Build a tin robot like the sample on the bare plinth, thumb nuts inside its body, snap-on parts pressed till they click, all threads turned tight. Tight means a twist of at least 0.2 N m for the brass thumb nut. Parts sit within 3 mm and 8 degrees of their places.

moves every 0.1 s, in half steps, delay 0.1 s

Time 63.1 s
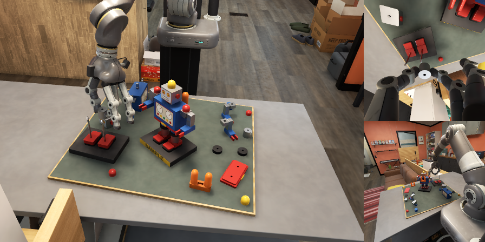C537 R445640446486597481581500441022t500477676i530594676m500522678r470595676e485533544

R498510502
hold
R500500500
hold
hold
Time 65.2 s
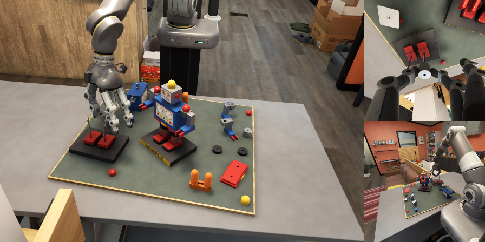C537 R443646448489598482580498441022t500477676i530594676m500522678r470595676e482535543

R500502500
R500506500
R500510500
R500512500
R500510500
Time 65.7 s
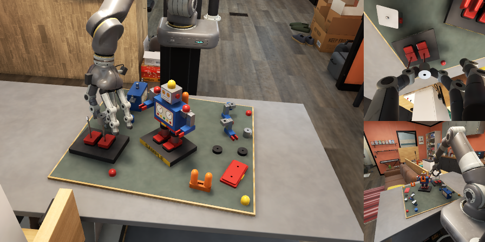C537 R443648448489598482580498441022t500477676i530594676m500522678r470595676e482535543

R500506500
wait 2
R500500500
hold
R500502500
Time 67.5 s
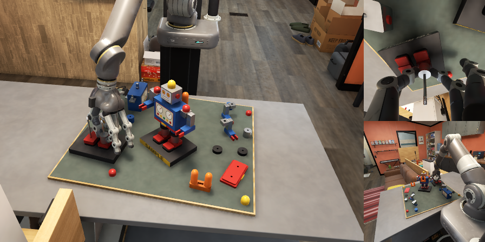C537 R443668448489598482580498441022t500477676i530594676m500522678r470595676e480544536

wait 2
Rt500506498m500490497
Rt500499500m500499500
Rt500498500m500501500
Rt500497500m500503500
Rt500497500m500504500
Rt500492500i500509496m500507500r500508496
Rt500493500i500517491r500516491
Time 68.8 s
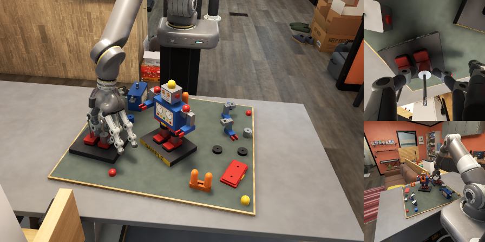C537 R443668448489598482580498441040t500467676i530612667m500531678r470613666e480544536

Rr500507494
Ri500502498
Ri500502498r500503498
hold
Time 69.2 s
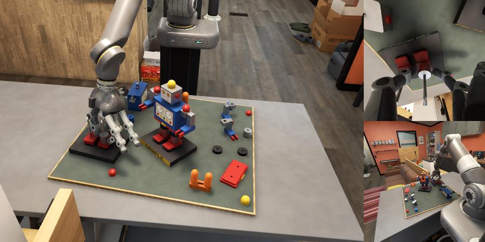C537 R443668448489598482580498441041t500467676i530622659m500531678r470624658e480544536

hold
R500492500
R500480500i500503497
R500458500
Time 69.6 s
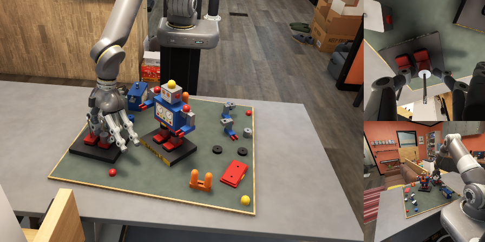C537 R443667447489598482580498441041t500467676i530622659m500531678r470625657e480544536

R500434502
R500410502
R500394500
R500386498
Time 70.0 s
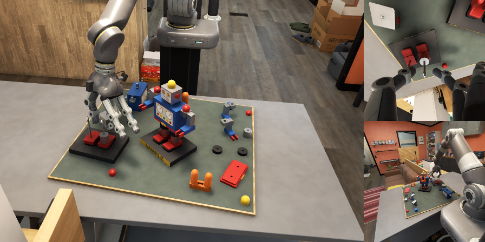C537 R443650448489598481580498441041t500467676i530622659m500531678r470625657e482537541

R500384500
R506388499502500500500
R514396498
R534414496504502499500
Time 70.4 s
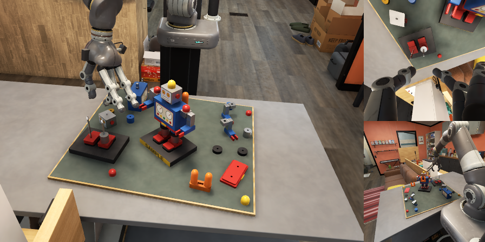C537 R444626448489598481581498441041t500467676i530622659m500531678r470625657e485529548

R560438494504504497500
R585458490504506497500
R604476489504508499500
R613484487504508499500
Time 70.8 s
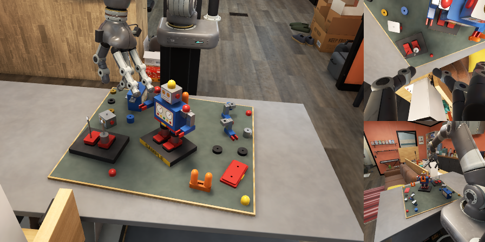C537 R459613446490598483578498438041t500467676i530622659m500531678r470625657e491525551

R616486489504506497500
R614486489504506497500
R614486489506508497500
R616488489506508497500
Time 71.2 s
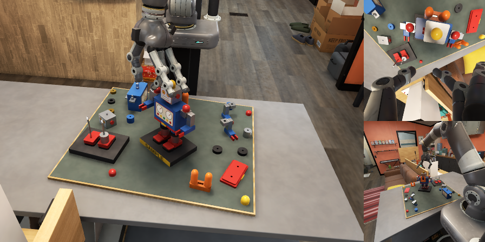C537 R484610444490599487575498433041t500467676i530622659m500531678r470625657e501524550

R616490489504506497500
R610496494504506497500
R606506503503508495500
R598526514503508495500
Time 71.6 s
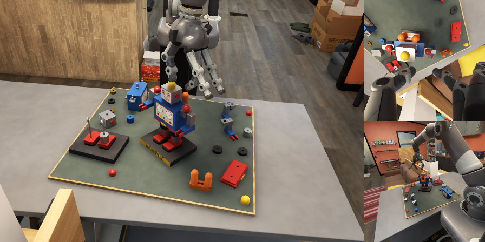C537 R509608442491599490571499429041t500467676i530622659m500531678r470625657e510527547

R587546524504508497500
R581562533504508497500
R578570540503508495500
R576574542503508495500
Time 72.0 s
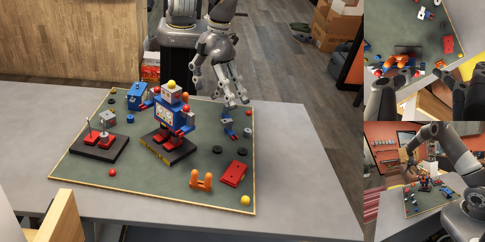C537 R529619448493600493566500425041t500467676i530622659m500531678r470625657e518527547

R576574542503508495500
R576576542503508495500
R576576542501508496500
R576574544501508496500
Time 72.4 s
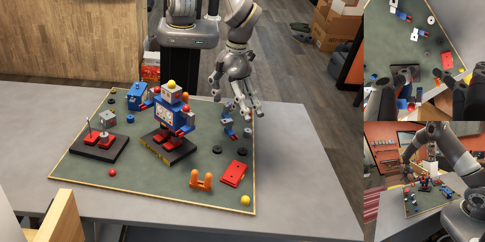C537 R545636457495600496561500420041t500467676i530622659m500531678r470625657e524528547

R576574544503508495500
R574576542503508495500
R574576540503508495500e543522491
R567572539503506495500
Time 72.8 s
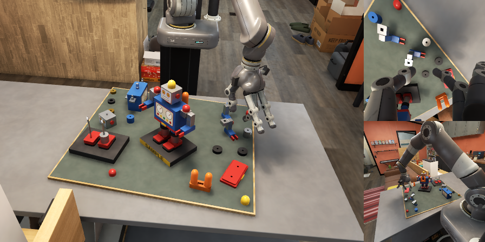C537 R562653467498600499555500417041t500467676i530622659m500531678r470625657e531531546

R556564531502504498500
R538552522500504498500
R522536512
R509520507500502498500
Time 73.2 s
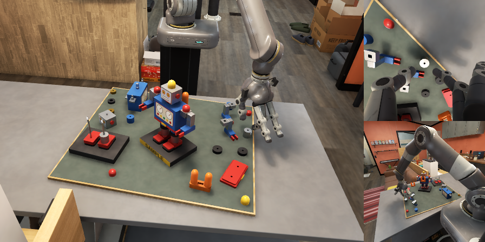C537 R573666473499600500552501415041t500467676i530622659m500531678r470625657e539537544

hold
R500502500
hold
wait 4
R500506500t500501500
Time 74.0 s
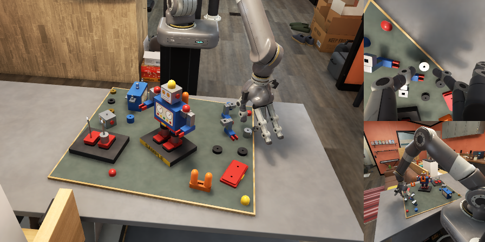C537 R574668473500600500552500414041t500467676i530622659m500531678r470625657e540538543

R500514500
R500524500
R500530500
R498532500
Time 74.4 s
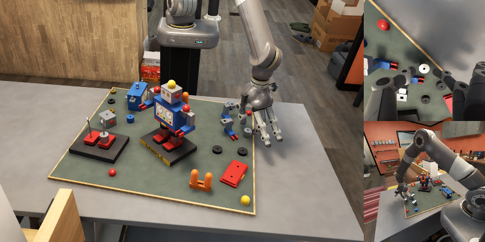C537 R574672473500600500552500414040t500467676i530622659m500531678r470625657e540539542

R498528500
R500520500
R500512500
hold
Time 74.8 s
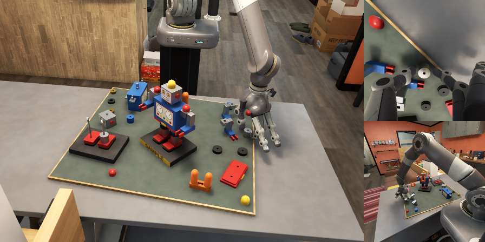C537 R574678473500600500552500414040t500467676i530622659m500531678r470625657e541543539

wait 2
Rt500505500i500503497m500495500
hold
R500500500t500505500m500495500
Rt500505500i500503497m500495500
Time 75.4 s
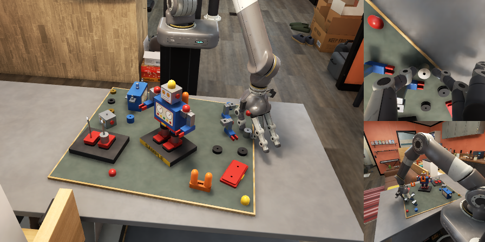C537 R574678473500600500552500414034t500470676i530622660m500528678r470625657e541543539

Rt500505500m500495500
Rt500505500m500495500
Rt500502499m500496498
Rt500506498i500501499m500489496r500497503
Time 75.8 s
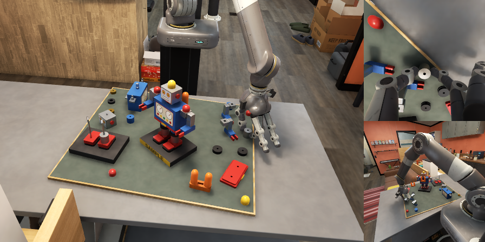C537 R574678473500600500552500414027t500474676i530621660m500524679r470625657e541543539

Rt500511496i500497503m500482493r500493506
Rt500512496i500493505m500481493r500491508
Rt500513495i500492506m500481493r500492506
Rt500512496i500492506r500492506
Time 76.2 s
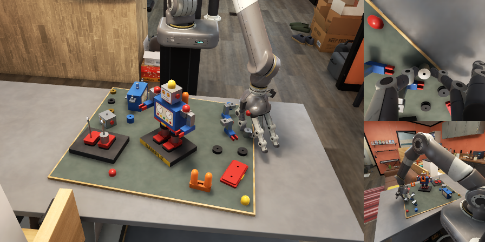C537 R574678473500600500552500414024t500475676i530615665m500522678r470618663e541543539

Ri500492505r500493505
Ri500493504r500497502
R500492500
R500480500i500494503
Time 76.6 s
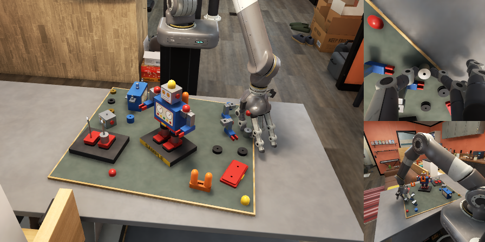C537 R574678473500600500552500414024t500475675i530606671m500523678r470606671e541543539

R492462501i500493504
R483442505
R464428506i500494503
R443424512
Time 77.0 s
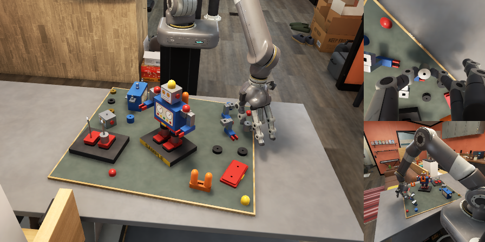C537 R571668474500600500552500414024t500475675i530599675m500523678r470605672e539538543

R425426513
R412430517
R406432518i500498501
R404434518
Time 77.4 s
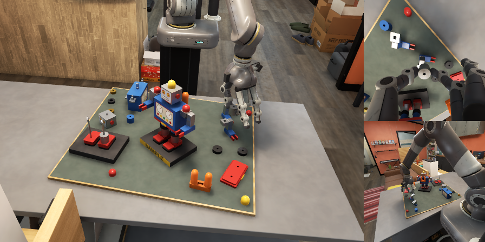C537 R554652477500600499552499414024t500475675i530596676m500523678r470605672e529526551

R404434518
R404434518
R404434518
R404436518
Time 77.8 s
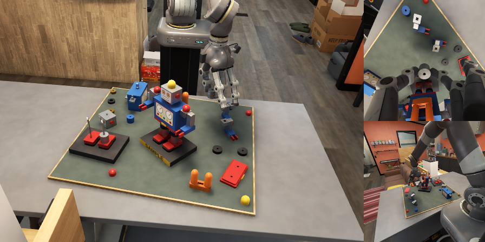C537 R533637481500600499552499414024t500475675i530595677m500523678r470605672e518516562

R403436516
R403434516
R403434516
R404434518
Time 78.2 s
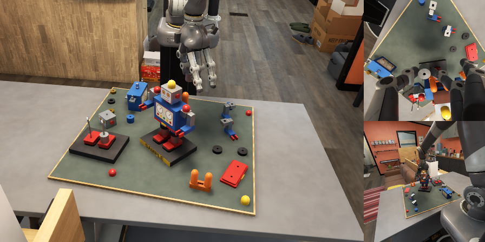C537 R512623485500600499552499414024t500475675i530595677m500523678r470605672e510510573

R405438514
R406446508
R404462494
R405480475
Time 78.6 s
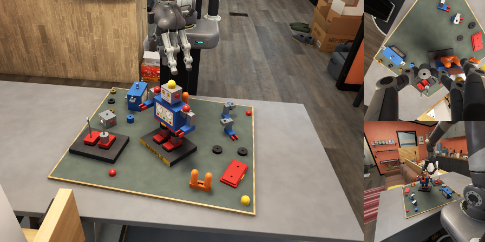C537 R491610488500600499552499414024t500475675i530595677m500522678r470605672e506508580

R406504459
R406522447
R407530439
R406530437
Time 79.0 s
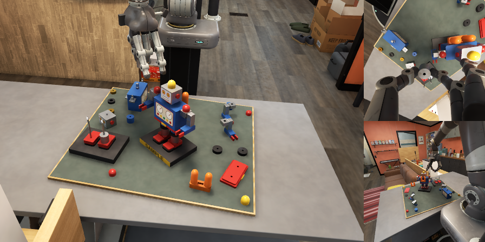C537 R470611478500600501552500414024t500475675i530595677m500523678r470605672e500512570

R406530437
R406532437
R406534437
R409534438
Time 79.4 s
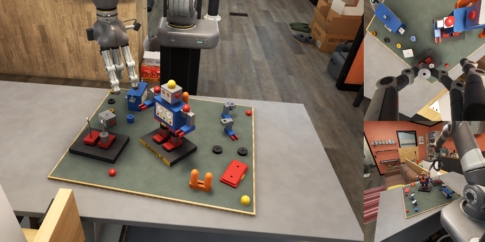C537 R450618464500600501552501414024t500475675i530595677m500523678r470605672e490524553

R417540443
R431554453
R452566465
R472570478
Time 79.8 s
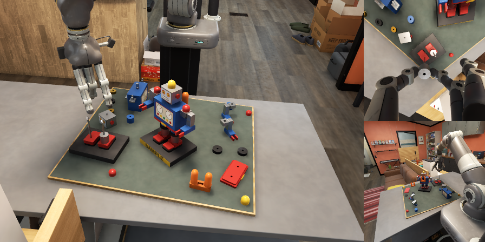C537 R433629453500600501552501414024t500475675i530595677m500522678r470605672e479541539

R488562490
R497546496
R502526500
R502508500
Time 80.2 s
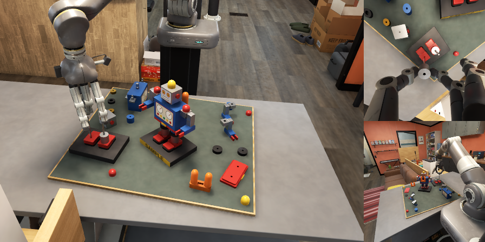C537 R430641451500600501552501414024t500475675i530595677m500522678r470605672e475548535

hold
hold
R500500500
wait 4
R500502500
R500504500
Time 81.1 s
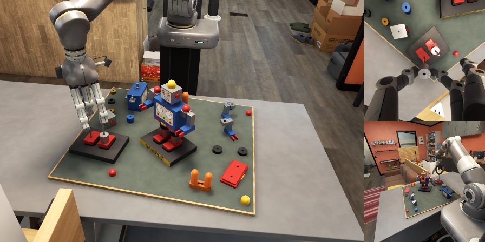C537 R430641451500600500552500414024t500475675i530595677m500522678r470605672e476548535

R500508500
R500510500
R500512502
R500512502
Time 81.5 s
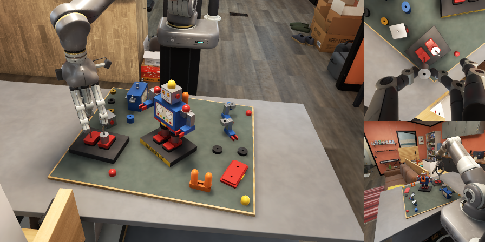C537 R430643451500600500552500414024t500475675i530595677m500522678r470605672e475548535

R500510500
R500508500
R500506500
R500504500
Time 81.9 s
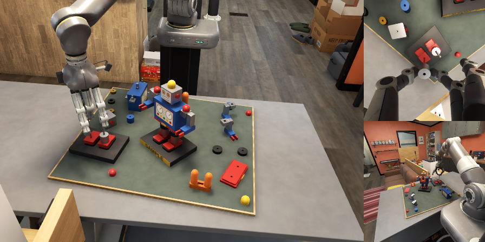C537 R430645451500600500552500414024t500475675i530595677m500522678r470605672e475549534

hold
hold
hold
R500502500
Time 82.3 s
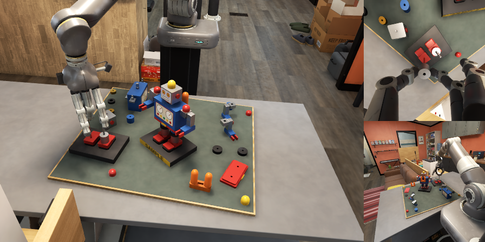C537 R430646451500600500552500414024t500475675i530595677m500522678r470605672e475549534

R500506500
R500510500
R500512500
R500510500
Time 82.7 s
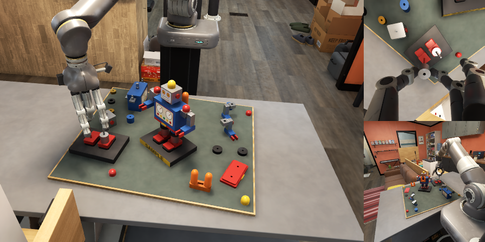C537 R430647451500600500552500414024t500475675i530595677m500522678r470605672e475550534

R500508500
hold
hold
hold
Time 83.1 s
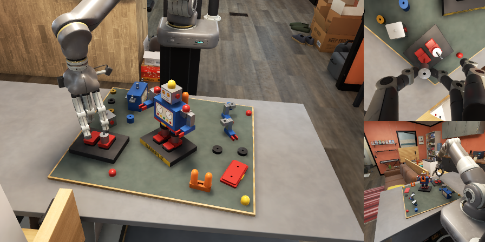C537 R430649451500600500552500414023t500476675i530595677m500522678r470605672e475550534

R500508500
R500518500
R500534500
R500546500
R500554500
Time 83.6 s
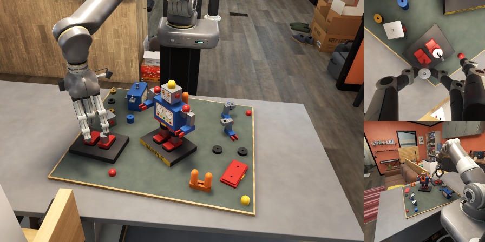C537 R430653451500600500552500414023t500476675i530595677m500522678r470605672e474552533

R500556500
R500548500
R502536500
R500520500
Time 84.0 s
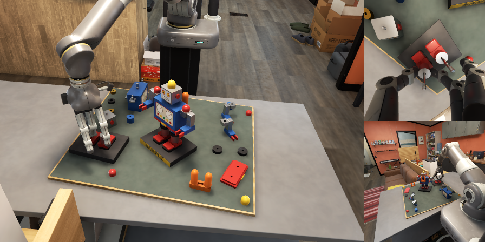C537 R430665451500600501552500414023t500476675i530595677m500522678r470605672e473557531

R500508502
R500502500
hold
R500502500
hold
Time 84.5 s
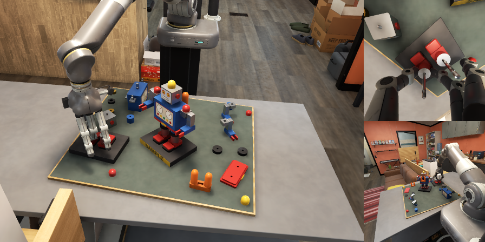C537 R430667451500600500552500414023t500475675i530595677m500522678r470606672e473558530

Rt500509497m500487496r500502499
Rt500503499m500495499r500501500
Rt500499500m500501500
Rt500498500m500502500
Rt500497500m500503500
Rt500496500m500504500
Rt500487500i500515492m500512500r500509494
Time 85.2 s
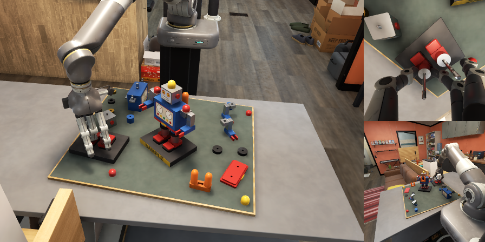C537 R430668451500600500552500414029t500473675i530595677m500525678r470605672e473558530

Rt500480500i500517491m500520500r500514489
R500500500t500479500i500517490m500520500r500511492
Ri500513491m500514500
Ri500509493r500512490
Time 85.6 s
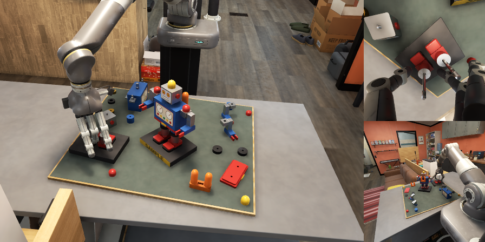C537 R430668451500600500552500414067t500454676i530612667m500544678r470614666e473558530

Ri500509493r500510491
Rr500508493
Ri500505496r500505496
Ri500505496r500503497
